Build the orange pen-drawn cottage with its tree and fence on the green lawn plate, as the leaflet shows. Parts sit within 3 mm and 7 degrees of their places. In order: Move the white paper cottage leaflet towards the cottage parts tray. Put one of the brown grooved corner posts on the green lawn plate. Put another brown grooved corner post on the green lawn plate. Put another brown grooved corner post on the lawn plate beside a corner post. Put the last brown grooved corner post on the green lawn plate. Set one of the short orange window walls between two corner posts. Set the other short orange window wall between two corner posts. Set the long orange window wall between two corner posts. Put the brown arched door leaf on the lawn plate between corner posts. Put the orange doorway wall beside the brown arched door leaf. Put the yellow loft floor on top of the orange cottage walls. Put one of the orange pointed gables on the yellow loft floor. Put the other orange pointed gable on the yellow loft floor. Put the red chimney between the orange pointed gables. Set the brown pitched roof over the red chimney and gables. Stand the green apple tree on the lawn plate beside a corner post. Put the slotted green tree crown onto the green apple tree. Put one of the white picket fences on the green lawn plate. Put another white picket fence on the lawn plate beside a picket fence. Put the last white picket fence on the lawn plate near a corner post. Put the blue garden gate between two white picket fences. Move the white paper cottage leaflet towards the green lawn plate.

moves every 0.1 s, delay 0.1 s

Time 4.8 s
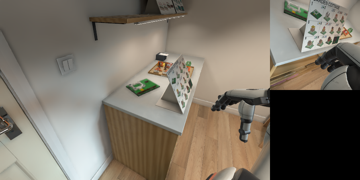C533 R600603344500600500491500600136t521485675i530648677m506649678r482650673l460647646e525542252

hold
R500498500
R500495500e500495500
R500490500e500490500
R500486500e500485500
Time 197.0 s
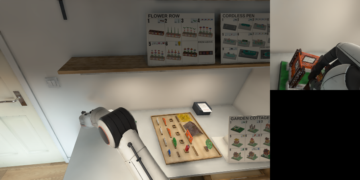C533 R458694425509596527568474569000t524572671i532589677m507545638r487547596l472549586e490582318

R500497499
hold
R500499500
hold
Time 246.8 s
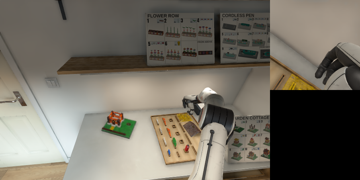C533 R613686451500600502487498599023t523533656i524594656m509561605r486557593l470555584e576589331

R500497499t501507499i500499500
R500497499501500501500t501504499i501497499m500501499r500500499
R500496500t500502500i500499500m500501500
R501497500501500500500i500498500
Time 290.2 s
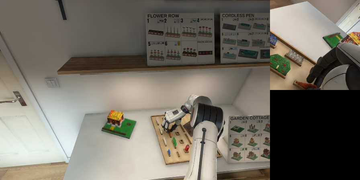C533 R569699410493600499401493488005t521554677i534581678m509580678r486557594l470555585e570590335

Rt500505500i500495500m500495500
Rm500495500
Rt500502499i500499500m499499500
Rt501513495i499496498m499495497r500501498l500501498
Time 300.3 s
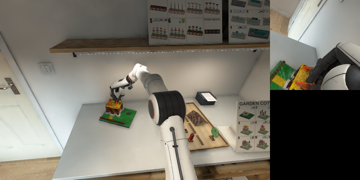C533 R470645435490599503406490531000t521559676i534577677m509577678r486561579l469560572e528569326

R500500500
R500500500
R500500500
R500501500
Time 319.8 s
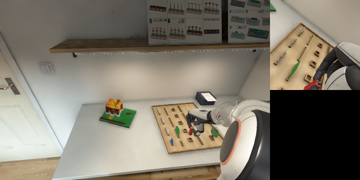C533 R585652377500600501491499600002t525549654i526581656m509563590r486560580l469560573e543540267

R463476519500504500500m500501499r500502499
R458483521500504500500
R455487522500504501500
R455491523501504501500
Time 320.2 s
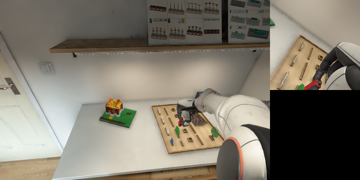C533 R567644386500600500497500600002t525549654i526581656m509564589r486561580l469560572e540540264

R453492524501505501500
R453493523501505501500
R453493523501505501500
R453493523501505501500
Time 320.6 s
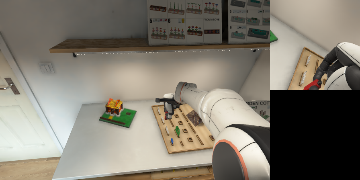C533 R547641396501600500504500600002t525549654i526581656m509564589r486561580l469560572e540540267

R454493522502505501500
R454493523502505500500
R453493523501505500500
R455493522501505501500
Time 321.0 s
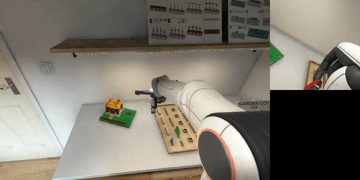C533 R529639405501600501511499599002t525549654i526581656m509564589r486561580l469560572e539541272

R455493522501505501500
R455493522501505501500
R454493523501505501500
R455493523501505500500
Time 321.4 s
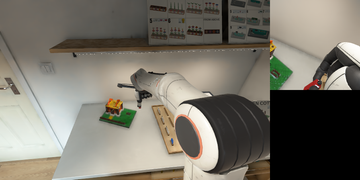C533 R509636415501600501520498598002t525549654i526581656m509564589r486561580l469560572e534543283

R455493522501505500500
R454493522501504501500
R455493522501504501500
R456493522501504500500
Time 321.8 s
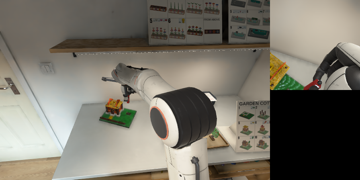C533 R489633426501600502527498596002t525549654i526581656m509564589r486561580l469560572e525548296

R457493522501503500500
R458494521501503501500
R463498518501503501500
R473504513
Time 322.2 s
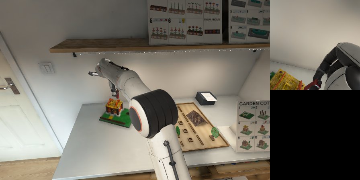C533 R468631436502600502533498594002t525549654i526581656m509564589r486561580l469560572e512561312

R483507509501501500500
R492507504
R497505501
hold
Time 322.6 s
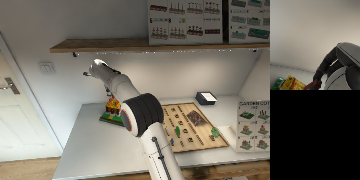C533 R463635439502600502534497594002t525549654i526581656m509564589r486561580l469560572e508566315

R501500499501500501500
hold
hold
R501501499
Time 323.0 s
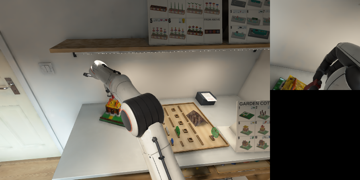C533 R463635439501600503534497594002t525549654i526581656m509564589r486561580l469560572e508565315

R501506498500501500500
R501512498500502500500
R501516499
R501514499
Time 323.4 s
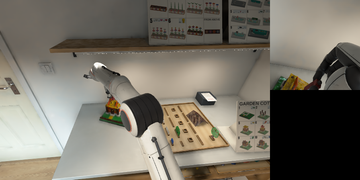C533 R462640439502600503536497593002t525549654i526581656m509564589r486561580l469560572e508566315

R501509499
R501504499500500501500
hold
hold
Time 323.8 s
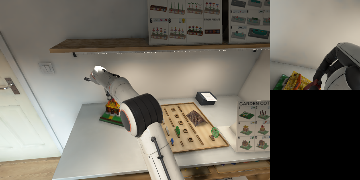C533 R462643439501600503536497593002t525549654i526581656m509564589r486561580l469560572e508566316

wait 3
R502498498
hold
R502498499
hold
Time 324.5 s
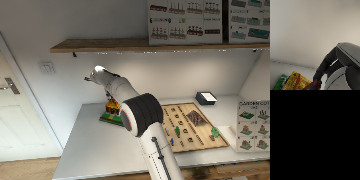C533 R463643439501600503536497593002t525549654i526581656m509564589r486561580l469560572e508566315

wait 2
R501500499499500499500
R500502500498500499500
R500502500
R502502500
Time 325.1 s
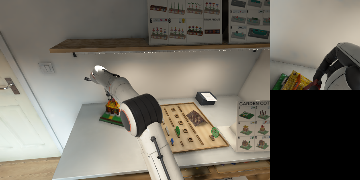C533 R463643439502600501536498593002t525549654i526581656m509564589r486561580l469560572e507567316

hold
R502501500
R502501500
R503502500
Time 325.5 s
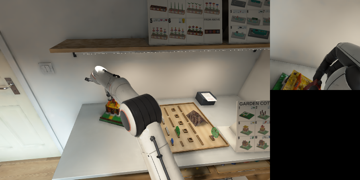C533 R463644439502600501536498593002t525549654i526581656m509564589r486561580l469560572e507567317

R503501500
R502501500
R501502499
R500503498
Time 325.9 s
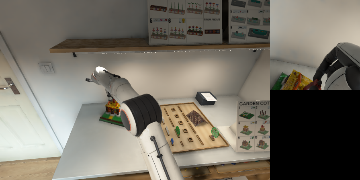C533 R464646439502600501536498593002t525549654i526581656m509564589r486561580l469560572e507567317

R500503498
R500502499
R501502499
R501502499
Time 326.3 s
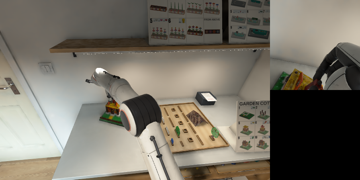C533 R463647439502600501536498593002t525549654i526581656m509564589r486561580l469560572e507568317

R501501499
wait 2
Rt501503499i501497499
Rt500500501i500499500
Rt500499500i500501500
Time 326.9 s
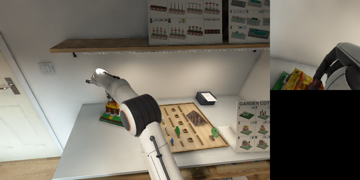C533 R463648439502600501536498593002t525549654i526581656m509564589r486561580l469560572e507568317

Rt500498500i500502500
Rt500498500i500502500
Rt500497500i499503500
Rt500493500i499508500m500499506r500497504l501497503
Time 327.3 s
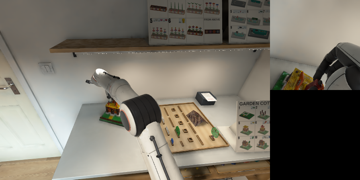C533 R463648439502600501536499593006t525547654i526583657m509564589r486561580l469560572e507568317

Rt500495500m500499508r500496505l500498504
Rm500500508r500497509l501497508
Rm500500508r500499507l500499505
Rm500499507r500500506
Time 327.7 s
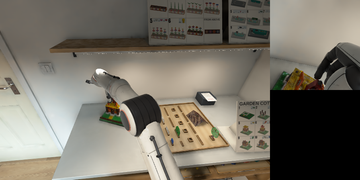C533 R463648439502600501536498593015t524541654i525591657m509563598r486557587l469556579e507568317

Rt500501500m500499506r500500503l500500502
R501497499r500500503l501500502
R501493499r500500503l501500502
R501485499l501500503
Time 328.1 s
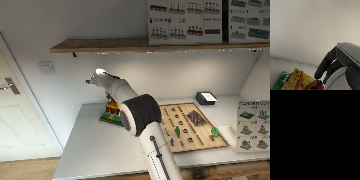C533 R463648439502600501536498593014t524541654i525591657m509562605r486557592l469556582e507568317

R501477499
R506476498
R513480498
R520487497
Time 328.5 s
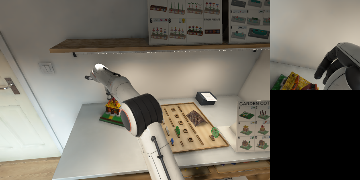C533 R465639439502600501536498593014t524542654i525591657m509562605r486557594l470556584e509565316

R526492496
R525496496
R518498497
R509499497
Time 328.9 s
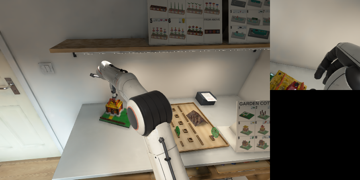C533 R474636438501600501536498593014t524542654i525591657m509562605r486557594l470556584e514561312

hold
R502499499
hold
hold
Rt500499502i499502503m500500502
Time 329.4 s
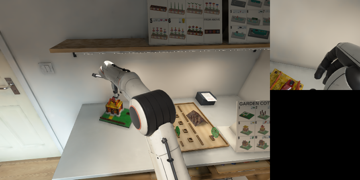C533 R476636437502600501536498593014t524542655i525592657m509562605r486557594l470556584e514560312

Rt500490511i498514513m499501516
Rt499473521i500533521m497513545
Rt501456519i506546516m496559565
Rt500459509i508535506m500576551
Rt497471500i508517500m503561523
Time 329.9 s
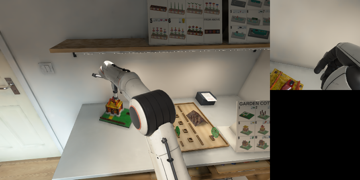C533 R476636437502600501536499593090t525505677i527636679m505597668r486557594l470556584e514560312

Ri505508498m504530502
Rm501515500
hold
Rt500499500
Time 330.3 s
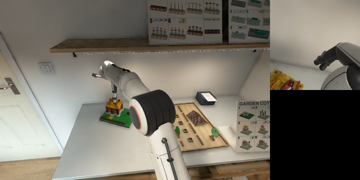C533 R476636437502600501536498593136t521485675i533648677m509646677r486557594l470556584e514560312

Rt500505501i500496501m500497500
R504499498t500506501i500493501m500495500
R509499498500499500500m500494500
R518500497t500504502i500498501m500499501r500500499
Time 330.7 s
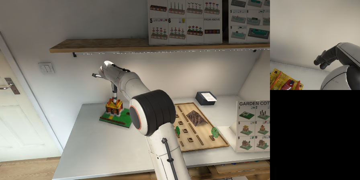C533 R476636437502600501536498593135t521488676i533644678m509645678r486557594l470556584e514560312

R527500496500498500500t500499500i501500500m500499500r500500499
R538501494500497500500t500500501i500498500m500498500
R546502493500496501500t500505502i500496501m500495500r500500498l500500498
R552503492499495501500t500512503i499494501m500493500r500500496l501500496
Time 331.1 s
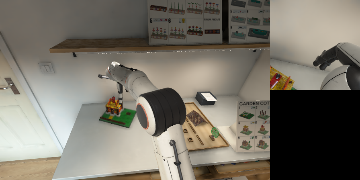C533 R487637436502600501533498595130t521490677i534641678m509642678r486557593l470556584e520556308

R553503492499494500500t500497499i500502500m500501500r500500501l500500501
R553502493500494500500t500494498i500504499
R555503492500494500500t500493498
R555503492499494500500
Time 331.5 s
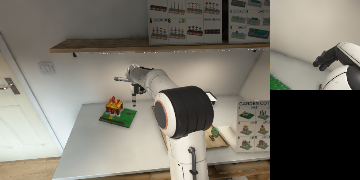C533 R512639433501600500523500597128t521492677i534641678m509641678r486557594l470556584e532549300

R554503492499493500500
R553503492500493500500
R554503492500493500500
R554503492499493500500
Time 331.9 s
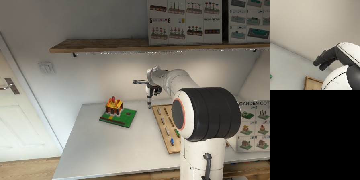C533 R533641430501600499513500599130t521491677i534642678m509642678r486557594l469556585e538547297

R553503492499493500500
R553503492499493500500
R555503491499492500500
R553504492499492500500
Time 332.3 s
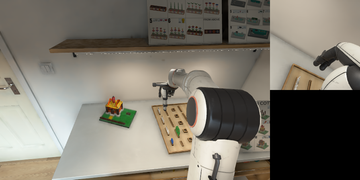C533 R559643426500600498500502600130t521491677i533642678m509642678r486557594l469556585e547548297

R554504492500493500500
R552503491500494500500
R552503491499494499500
R554504492499493499500
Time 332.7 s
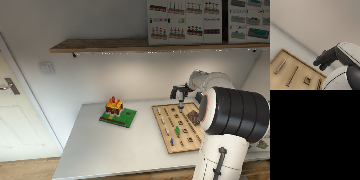C533 R582645423500600498489502599130t521491677i533642678m509642678r486557594l469556585e556551300

R553504492499494500500
R552503491499495500500
R548503492500495500500
R542503493500496500500
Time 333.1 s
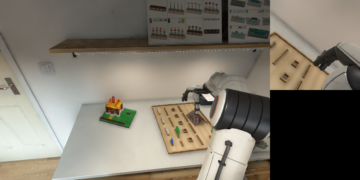C533 R602646420500600496481504598130t521491677i533642678m509642678r486557594l469556585e564555304

R533502494499498500500
R523501496499499499500
R514500497500499499500
R506499498
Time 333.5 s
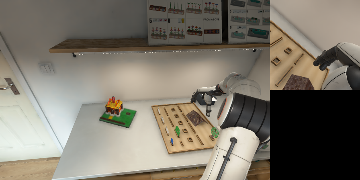C533 R618648418500600496476504597130t521491677i533642678m509642678r486557594l469556585e572560307

hold
hold
hold
hold
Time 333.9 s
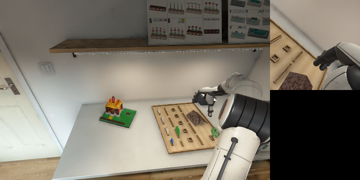C533 R620648418501600496476504597130t521491677i533642678m509642678r486557594l469556585e573561308

hold
R497498499
hold
hold
hold
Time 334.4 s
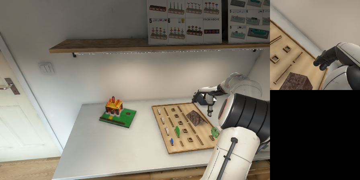C533 R619648418501600496476504597130t521491677i533642678m509642678r486557594l469556585e572561307

R499502499
R498506499
R498513499
R498519500500501500500
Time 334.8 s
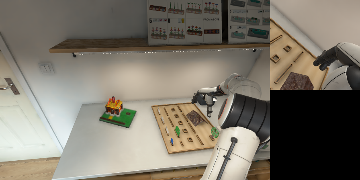C533 R619650418501600496476504597130t521491677i533642678m509642678r486557594l469556585e572561308

R498524500
R497526500
R498525499
R499521499
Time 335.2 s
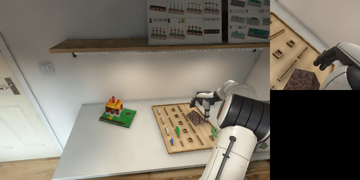C533 R618662418500600495476504597130t521491677i533642678m509642678r486557594l469556585e574563310

R500514499
R500507499
hold
R499500499
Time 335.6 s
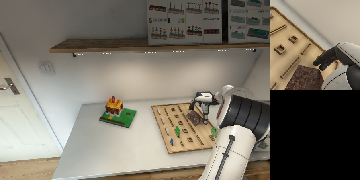C533 R618667418501600496476504597130t521491677i533642678m509642678r486557594l469556585e574564311

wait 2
Rt500505500i500495500m500495500
hold
Ri500496500m500495500
Rt500504500i500496500m500495500
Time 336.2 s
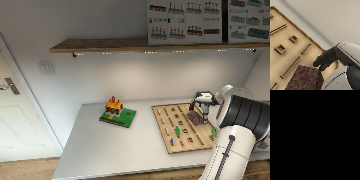C533 R618667418501600496476504597121t521495677i533637678m509638678r486557594l469556585e574564311

Rt500504500i500496500m500495500
Rt500504500i500496500m500495500
Rt500499500i500496500m501500500
Rt500503500i500499500m500499500
